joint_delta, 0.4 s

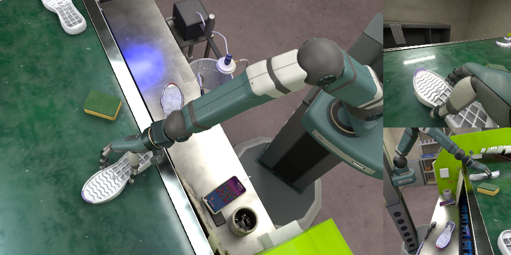R joints 40 40 94 -3 51, 615 -422 328, 57 13 -81, 20 -98 -2, 69, tips 16 0 125, 21 88 126, 4 81 125. Torso joints 741. Camera 811 -144 1356, -38 -18 -91, -61 79 10

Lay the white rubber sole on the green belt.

R500502500498500509t500495500i500506500m500506500
